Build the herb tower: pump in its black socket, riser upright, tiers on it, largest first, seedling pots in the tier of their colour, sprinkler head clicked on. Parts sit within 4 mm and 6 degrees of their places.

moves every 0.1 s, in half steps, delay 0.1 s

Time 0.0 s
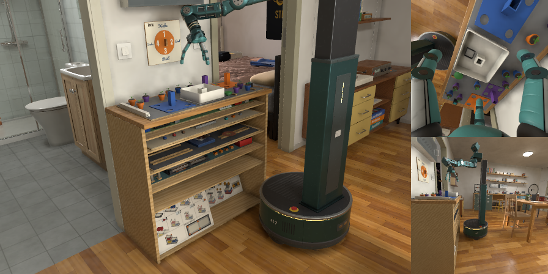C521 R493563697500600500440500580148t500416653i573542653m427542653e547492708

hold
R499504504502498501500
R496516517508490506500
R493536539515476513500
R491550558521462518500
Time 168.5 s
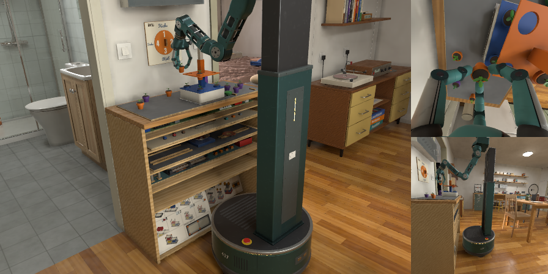C521 R474569718496600499534501406033t500476652i524514652m480512652e525549668

R605454523489522504500
R588480518492520503500
R569508513492514503500
R540528506496508502500
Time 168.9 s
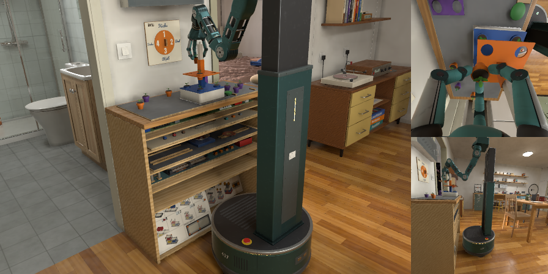C521 R494562722491599493520495402033t500476652i524514652m480512652e532551671

R514536502
R500526500
hold
hold
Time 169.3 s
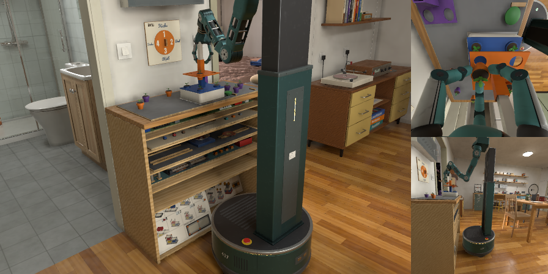C521 R497568722491599492518494402033t500476652i524514652m480512652e535552668

hold
hold
R500510500500500497500i489493495m510494496
R500522500501500496500
R501530498501500496500
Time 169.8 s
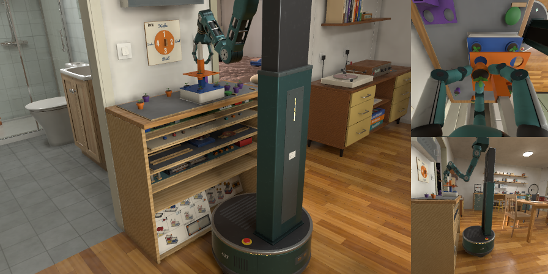C521 R497569722491599492518494402033t500476652i524514652m480512652e535552668

R501528498503500497500i490493496
R500524500i490493496
R500522500i490493495
R500518500i490493495
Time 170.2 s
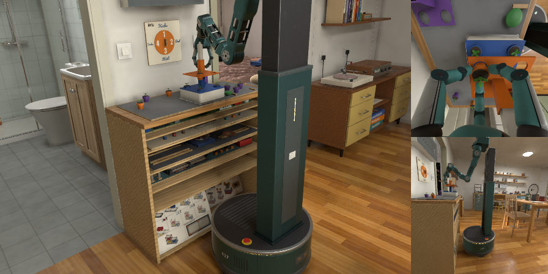C521 R497574722494600494518495402033t500476652i524514652m480512652e537554665

R500510500i490493495
R500504500i490493496
Ri490493496
Ri490493496
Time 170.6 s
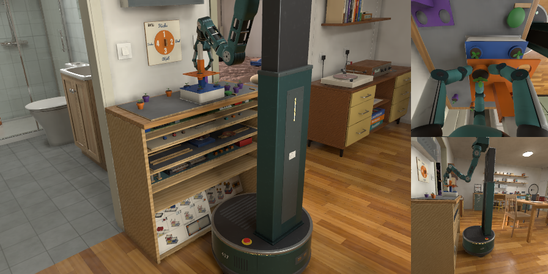C521 R497577722494600494518495402033t500476652i524514652m480512652e538554664

Ri490493496
Rt500506498i492494497m508495497
Rt500502499i497498499m503498499
Rt500499500i501500500m499500500
Rt500499500i501501500m499501500
Rt500498500i502501500m498501500
Rt500498500i502501500m498501500
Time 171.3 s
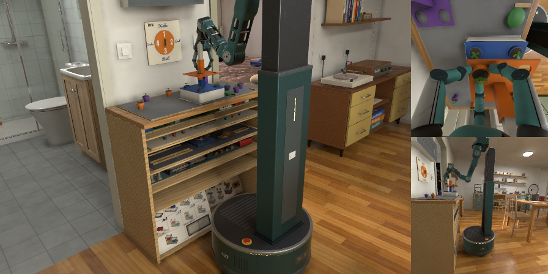C521 R497577722494600494518495402037t500474652i526515652m478513653e538554664

Rt500495500i504502500m495503500
Rt500495500i503502500m495503500
Ri501501500
hold
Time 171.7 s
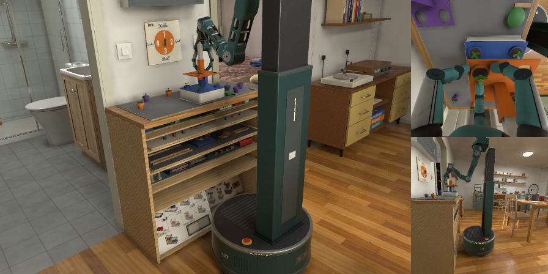C521 R497577722494600494518495402047t500469652i529517652m473515653e538554664

hold
hold
R500486500t500494501i504503501m494503500
R500470500t500489501i508505501m491505500
R499462502i508504500
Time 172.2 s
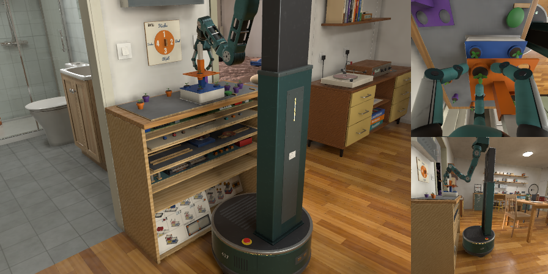C521 R497574722493600494518495402056t500463653i532518653m469518653e537554665

R496462499
R477460501503498497500
R453464502505494494500
R422486498511492491500
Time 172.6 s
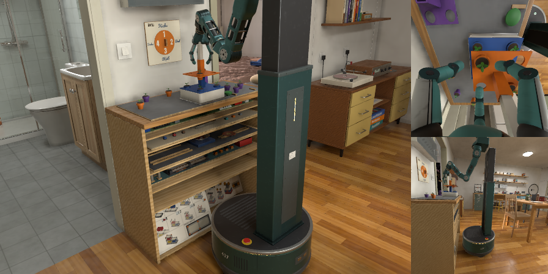C521 R493566722495600496520497402067t500458653i536521652m464521653e531551669

R400510495516490490500
R386530496516488490500
R387542502512488492500
R393552510505488494500
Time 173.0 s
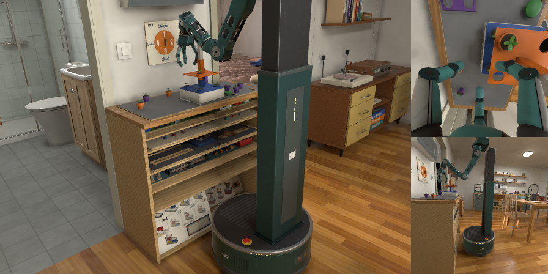C521 R471571722503600505527504404068t500458653i537521652m464521653e520547668

R400558516500488497500
R411560523495490503500
R422560525492490506500
R443560522492492506500
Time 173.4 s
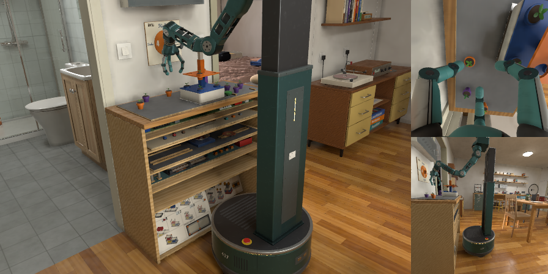C521 R452583726503600503535501406068t500458653i537521652m464521653e510540672

R463560515493496508500
R484554510
R496542505
R502524501
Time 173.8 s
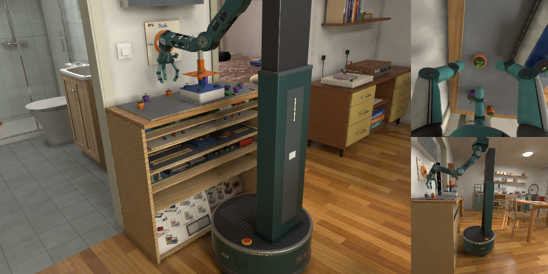C521 R447594728501600500537499407068t500458653i537521652m464521653e507537674

R502510501
hold
hold
hold
R500520500t500506500i496498500m505497500
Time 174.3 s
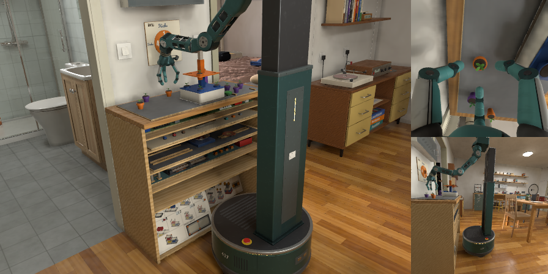C521 R447595728500600500536500407068t500458653i537521652m464521653e508537674

R500538500
R502546501t500506500i496498500
R500542503t500506500i496498500m505497500
R502536501t500506500i496498500m505497500
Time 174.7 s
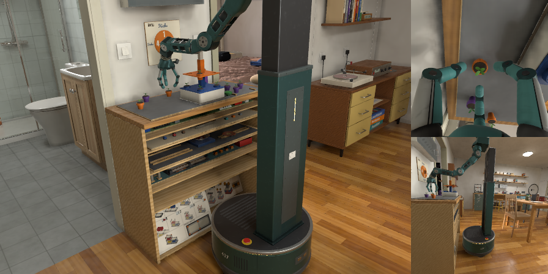C521 R447602728500600500536500407057t500464653i533519652m468518653e507536675

R500528500t500506500i496498500m505497500
R500518500t500506499i496498500m505497499
R500510500t500506500i496498500m505497500
R500506500t500506500i496498500m505497500
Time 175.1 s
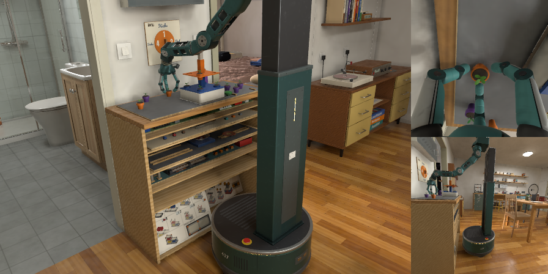C521 R447608728500600500536500407044t500471653i528516652m474515652e506536675

R500502500t500505500i496498500m504498500
Rt500506500i496498500m505497500
Rt500506500i496498500m505497500
Rt500503499i497498499m504498499
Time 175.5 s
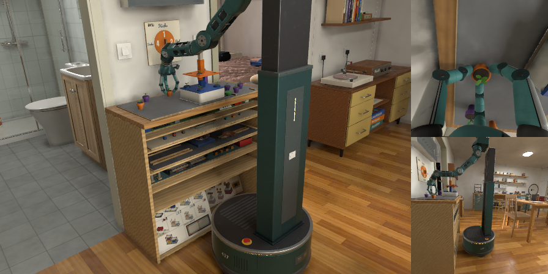C521 R447608728500600500536500407035t500477653i525515653m478513653e506535675

Rt500506497i492496497m508496496
Rt500509495i488493494m512493493
Ri489494495m511494494
R500498500
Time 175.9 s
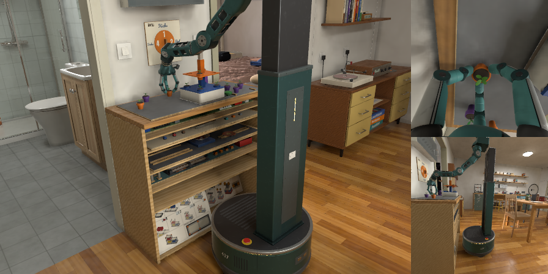C521 R447608728500600500536500407033t500478652i524514652m479512652e506536675

R500486500
R500472500
R503460500
R508452499503500497500
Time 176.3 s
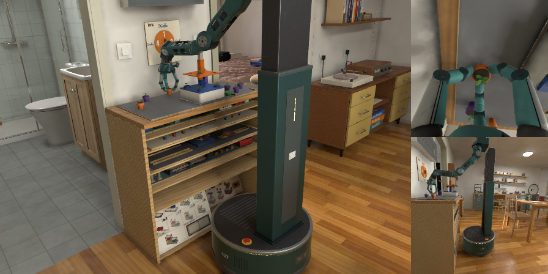C521 R447603728500600500536500407033t500478652i524514652m479512652e507537674

R521442497505502494500
R537432495511506491500
R559424493516510490500
R575422494518512492500
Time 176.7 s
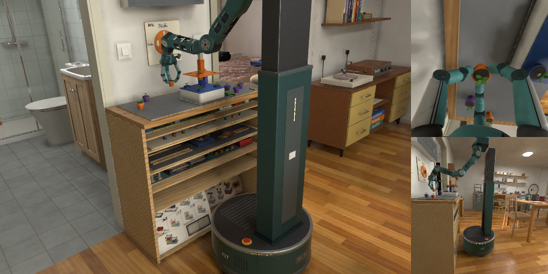C521 R455590728505600507533505406033t500478652i524514652m479512652e512542670

R585422494517512493500
R592422498515512495500
R598428504511512496500
R604432509508512499500
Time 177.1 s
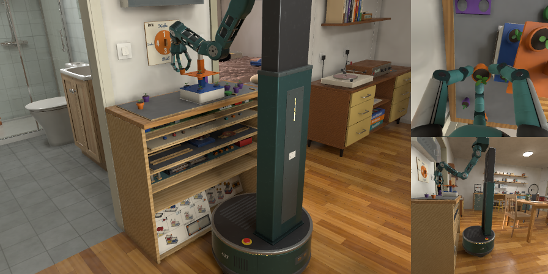C521 R473574727508598518525515404033t500478652i524514652m479512652e521548666

R610440514503514503500
R616448514499514504500
R619462506496512505500
R621476489493510505500
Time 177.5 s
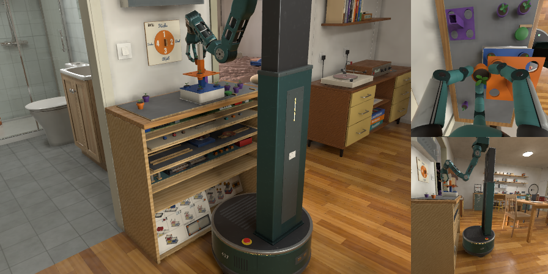C521 R496563730506598518516516403033t500478652i524514652m479512652e531552666

R615492463489508504500
R598500437487502502500
R560498417488496505500
R517494408486492507500
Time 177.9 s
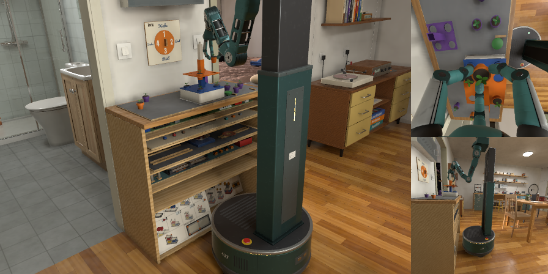C521 R516562718503599510514510401033t500478652i524514652m479512652e542556660

R482506423485492505500
R464524447485494502500
R473538471489496501500
R489538488493498499500
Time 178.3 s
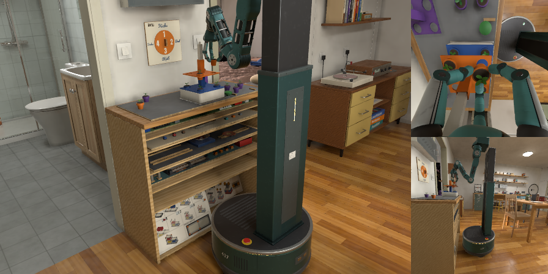C521 R511565705500600501518501402033t500478652i524514652m479512652e543557654

R500524497t500508497i489494496m511495496
R501508498
Rm511495496
Rm511495496
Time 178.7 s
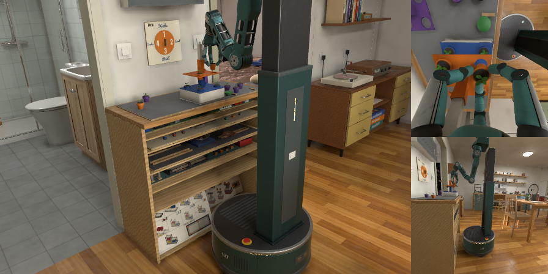C521 R512568705500600500519500402033t500478652i524514652m479512652e545558653

Rm511495496
Rm511495496
Rm511495496
R500500500m511495495
R500502500m511495495
R500512500m511495495
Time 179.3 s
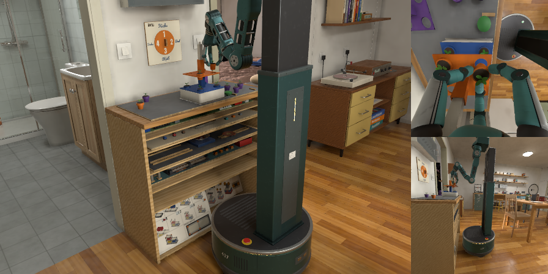C521 R511568705500600500519500402033t500478652i524514652m479512652e545558652

R501522498498500499500m511495496
R501528498m511495496
R502528501m511495496
R502526501m511495495
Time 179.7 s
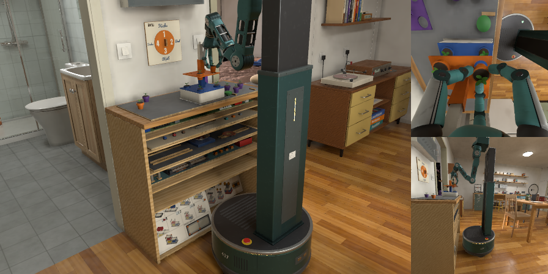C521 R512573705501600499519499402033t500478652i524514652m479512652e547558650

R501522498m511495495
R500514500m511495495
R500510500m511496496
R500506500m511496496
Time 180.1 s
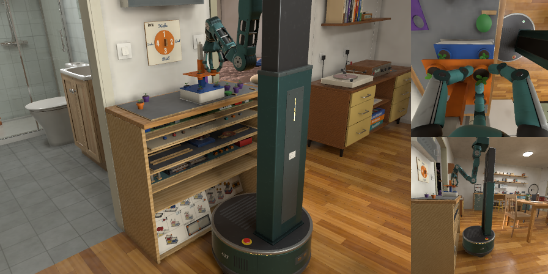C521 R512577705501600499519499402033t500478652i524514652m479512652e549558648

Rm511496496
Rm511496496
Rm511496496
Rt500506498i491496497m509497497
Rt500502499i497499499m503499499
Rt500499500i501500500m499500500
Rt500499500i501501500m499501500
Rt500498500i501501500m498501500
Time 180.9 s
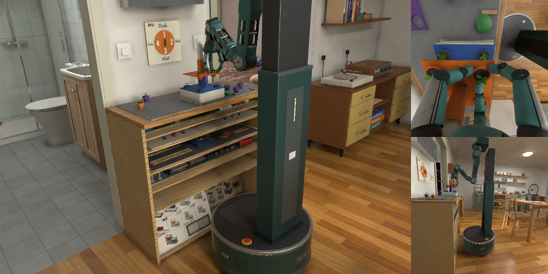C521 R512577705501600499519499402036t500476653i526515652m478513653e549558648

Rt500498500i502501500m498501500
Rt500493500i505503500m495503500
Rt500493500m495503500
Rt500494500i502501500
